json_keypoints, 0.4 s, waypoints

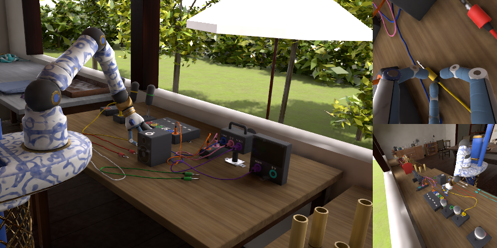R 554 89 766, 21 -51 -83, -32 77 -55, 26, tips 0 -22 133, 19 8 132, -18 9 132. Base. Camera -415 -1159 1376, 67 68 -31, 72 -69 5
{"arm": {"points": [528.6, 150.1, 866.3, 561.5, 71.3, 778.8, 546.9, 106.6, 753.6], "thumb": [0.0, -21.5, 132.6], "index": [18.9, 8.5, 131.8], "middle": [-18.5, 8.6, 131.7]}, "base": [0.0, 0.0, 0.000]}

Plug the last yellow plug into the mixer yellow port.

{"arm": {"points": [529.0, 149.5, 862.9, 560.6, 73.4, 773.6, 548.5, 102.6, 752.5], "thumb": [0.0, -16.2, 132.6], "index": [14.9, 8.7, 132.8], "middle": [-14.4, 8.4, 132.9]}}
